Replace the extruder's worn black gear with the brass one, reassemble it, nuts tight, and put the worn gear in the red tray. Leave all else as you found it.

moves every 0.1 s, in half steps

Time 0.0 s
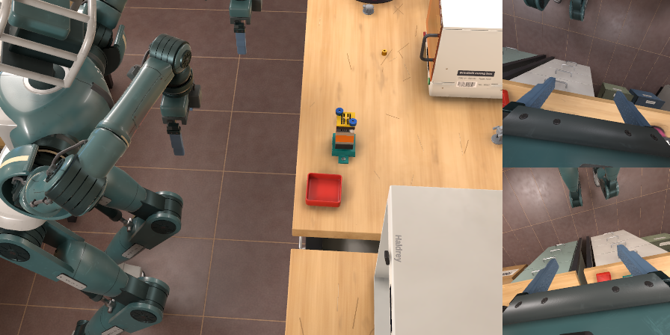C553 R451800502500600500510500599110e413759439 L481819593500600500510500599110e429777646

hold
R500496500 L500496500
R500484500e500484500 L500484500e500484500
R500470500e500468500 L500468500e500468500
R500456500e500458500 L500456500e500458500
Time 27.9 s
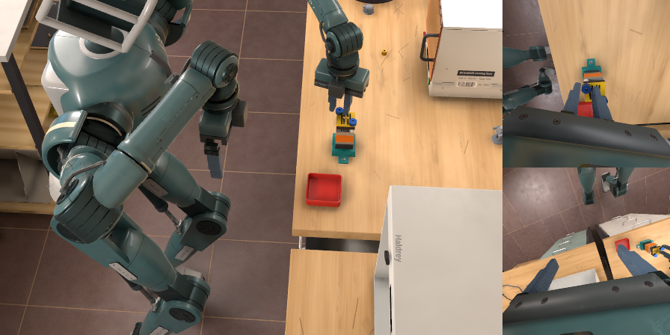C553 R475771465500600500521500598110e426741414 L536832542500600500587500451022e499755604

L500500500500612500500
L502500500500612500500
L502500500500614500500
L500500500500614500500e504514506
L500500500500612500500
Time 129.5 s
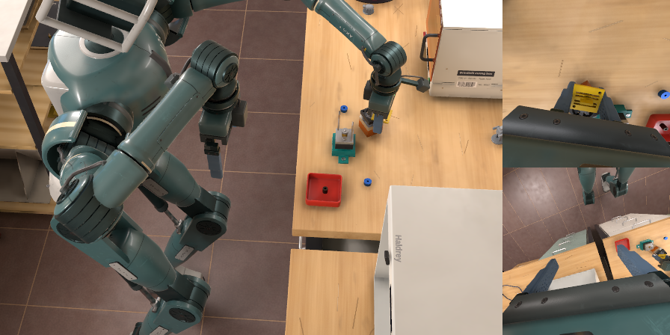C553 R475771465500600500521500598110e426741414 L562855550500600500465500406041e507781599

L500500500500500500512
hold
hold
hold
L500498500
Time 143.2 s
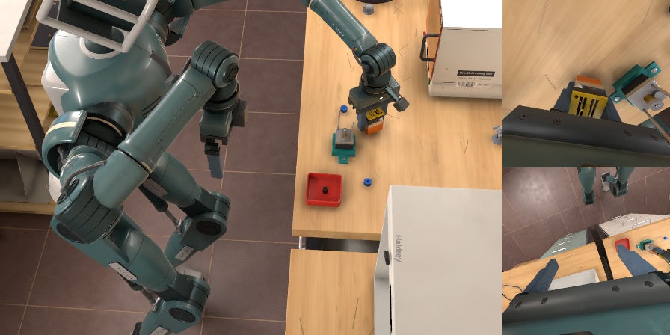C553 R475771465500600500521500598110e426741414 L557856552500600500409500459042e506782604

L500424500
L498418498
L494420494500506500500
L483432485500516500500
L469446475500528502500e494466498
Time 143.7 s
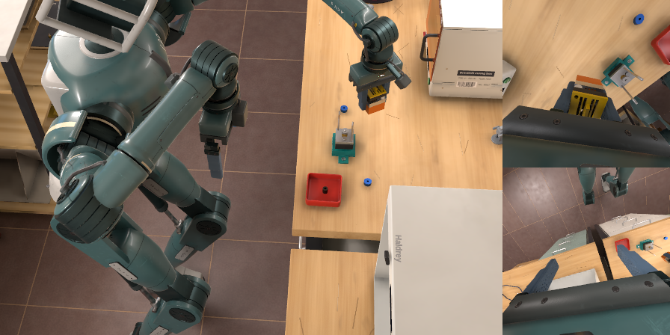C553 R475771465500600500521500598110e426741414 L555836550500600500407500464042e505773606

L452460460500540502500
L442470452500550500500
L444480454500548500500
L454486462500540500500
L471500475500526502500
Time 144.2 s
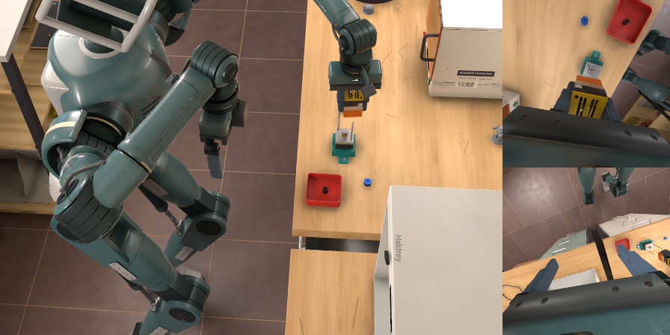C553 R475771465500600500521500598110e426741414 L541828539500600500400500503042e504768604

L485510487500514502500
L494512496
hold
hold
hold
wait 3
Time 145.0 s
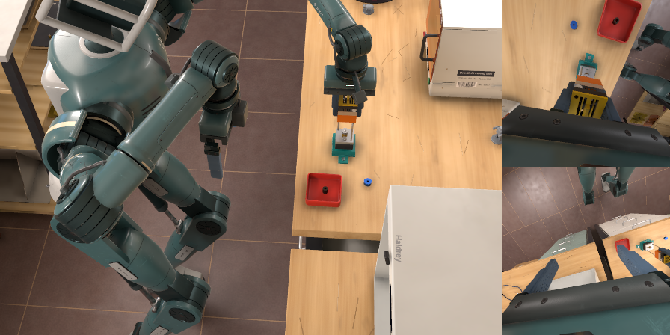C553 R475771465500600500521500598110e426741414 L539830538499600500400499509042e504768604

L498504500
L498510502500498498500
L498512502
L500510500500498500500
hold
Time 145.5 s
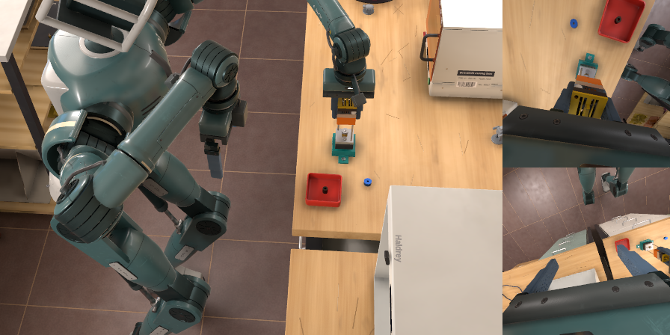C553 R475771465500600500521500598110e426741414 L539833538500600500400500508042e504769604

hold
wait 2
L498510500
L498522500
L500530500
L500530500
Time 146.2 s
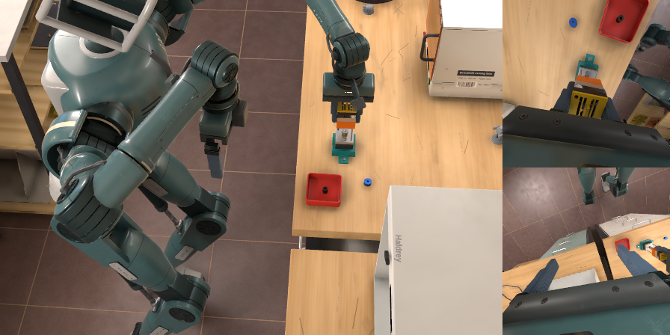C553 R475771465500600500521500598110e426741414 L539836538500600500400500508042e505771604

L500522500
L500516502
L498512502
L500510500
hold
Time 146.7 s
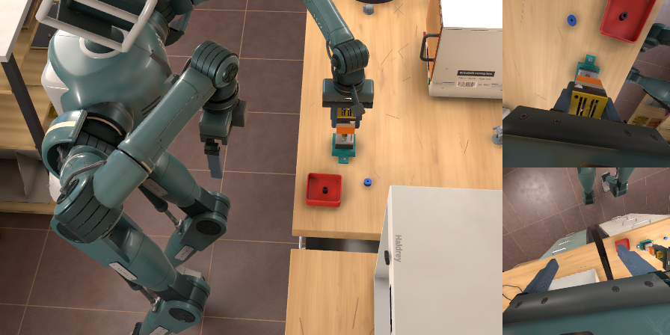C553 R475771465500600500521500598110e426741414 L539841538500600500400500508042e505773604

hold
hold
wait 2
L500504500
L500508500
L498512500
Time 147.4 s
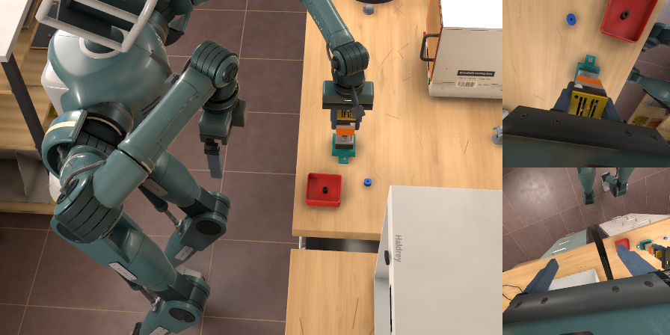C553 R475771465500600500521500598110e426741414 L539842538500600500400500508042e505774604

L498510500
L498506500
hold
hold
L500508500
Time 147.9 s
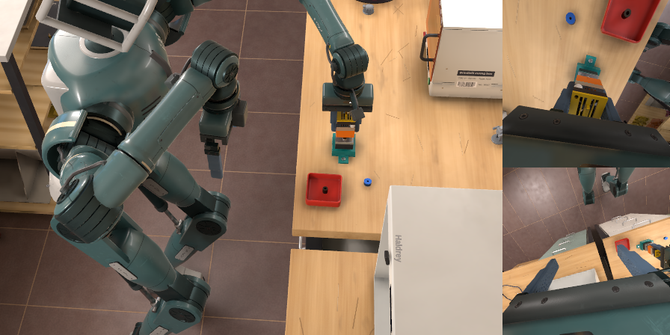C553 R475771465500600500521500598110e426741414 L539844538500600500400500508042e506775604

L498514502
L498516502
L498514500
L500514500
L500510500
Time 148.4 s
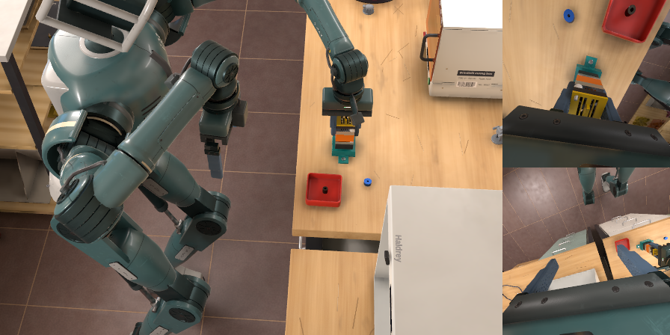C553 R475771465500600500521500598110e426741414 L539848538500600500400500508042e506777603

L498506502
hold
hold
L498502502500500500512
hold
L500502500
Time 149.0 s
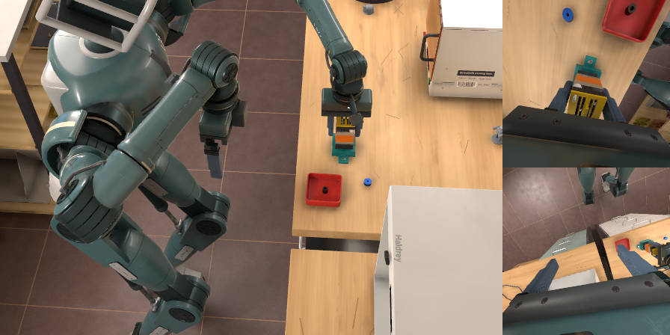C553 R475771465500600500521500598110e426741414 L539848538500600500400500508054e506777604

hold
L502488500
L502464500
L502438500e494466502
L500416500e492456500
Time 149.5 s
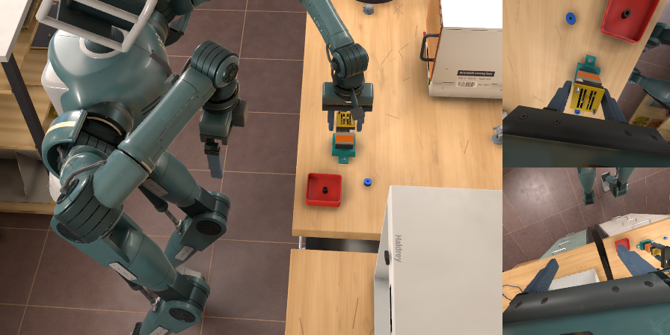C553 R475771465500600500521500598110e426741414 L539841538500600500400500508054e505773604

L500414502500496500500e490458504
L502426508500490500500
L503454518500478502500
L505488534500460502500
L504522550500440500473
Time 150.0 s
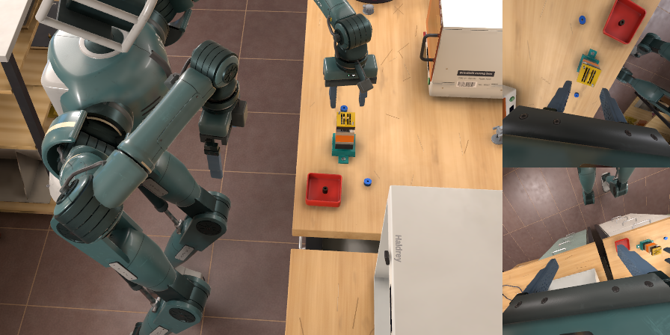C553 R475771465500600500521500598110e426741414 L540826541500600500400500495054e503766607

L505548564500424500500
L505562572500414500500
L507568574500410500500e484518549
L505568570500416500500
L505572564500424500500
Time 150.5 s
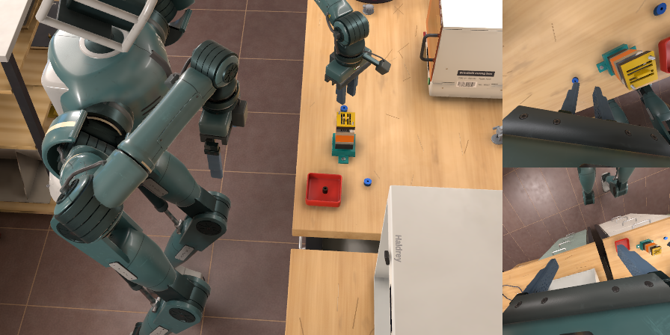C553 R475771465500600500521500598110e426741414 L541842561500600500435500424027e499771621

L502568546500442500500
L501558526500468500500
L500538508500488500500
L500518502
hold
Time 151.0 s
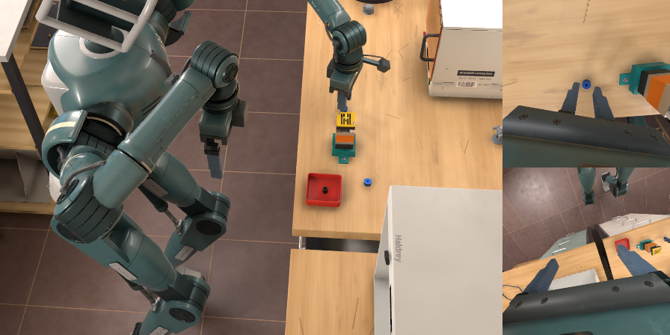C553 R475771465500600500521500598110e426741414 L542855567500600500459500409027e498777624

hold
hold
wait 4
L502510500
L500520498
L500522500
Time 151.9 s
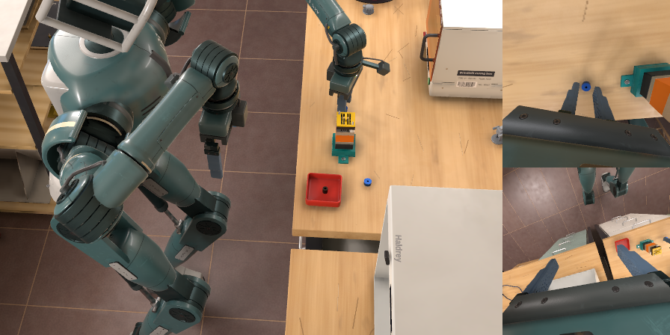C553 R475771465500600500521500598110e426741414 L542857567500600500459500409027e498777624

L500516500
L500510500
hold
hold
hold
L500500500500500500473
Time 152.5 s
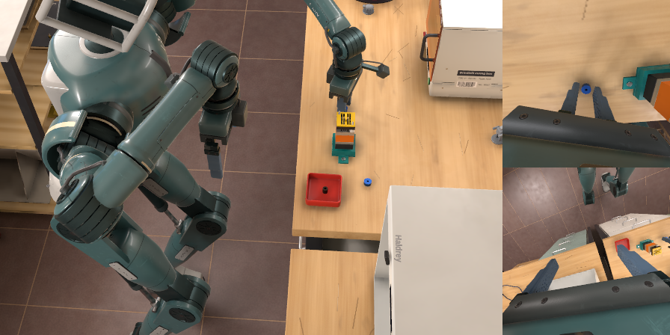C553 R475771465500600500521500598110e426741414 L542859567500600500459500409026e499779623

hold
hold
hold
hold
hold
L498482494500488500500
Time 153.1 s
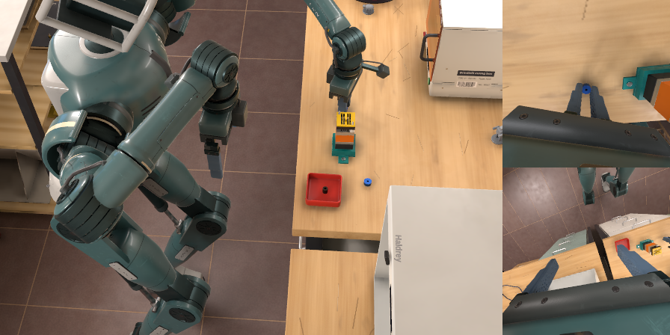C553 R475771465500600500521500598110e426741414 L542859567500600500460500408016e499779623

L499462488500472500500
L495446474500442500500e503470486
L490442462500414502500e505460476
L490440456500402502500
L490438454502398500500
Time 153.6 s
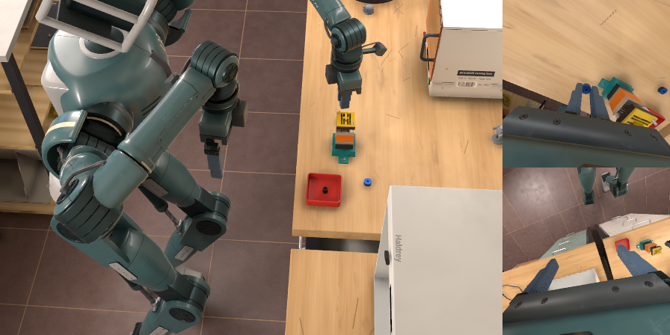C553 R475771465500600500521500598110e426741414 L540845559500600500517500401016e499770619

L490438454502396500500
L490438456500398500500
L490438456498398500500e497456468
L490442456500400500500
L492456460500408500500
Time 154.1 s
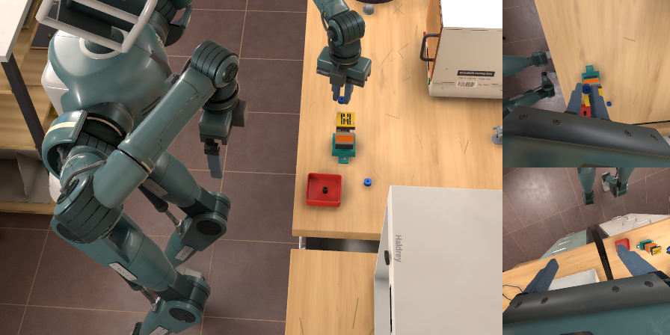C553 R475771465500600500521500598110e426741414 L537828546500600500593500463016e499759611

L491476466500422500500
L495506478500446502500
L497526488500470502500
L498524496
hold
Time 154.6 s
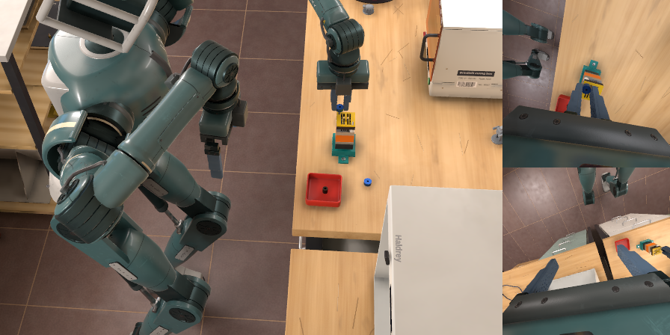C553 R475771465500600500521500598110e426741414 L536830542499600500600501497016e500758605

L500500500498500498500
hold
L502500500500500500500
hold
L500500500
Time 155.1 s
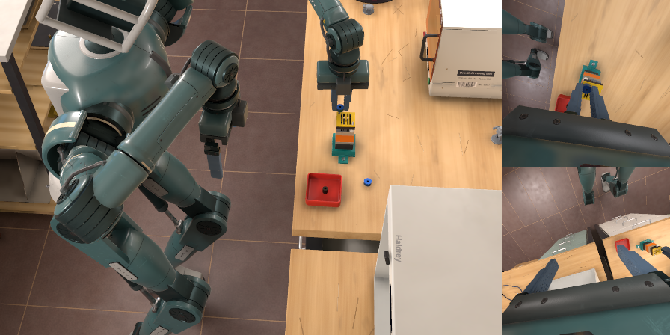C553 R475771465500600500521500598110e426741414 L536830542500600500600500497016e500758606

hold
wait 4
L500506500
L500512500
L498514500
L498510500
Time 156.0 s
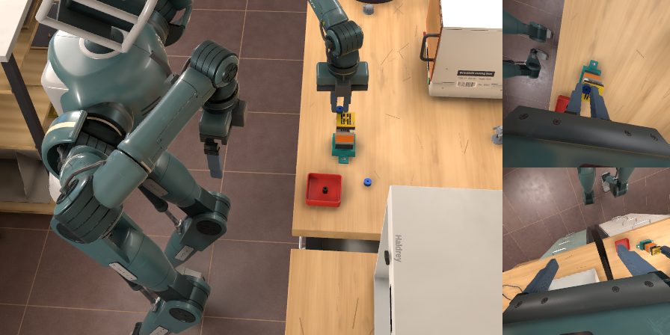C553 R475771465500600500521500598110e426741414 L536832542500600500600500497016e500758606

L500510500
hold
hold
L500502500500506500500
L500502500500518500500
L500502500500556500500
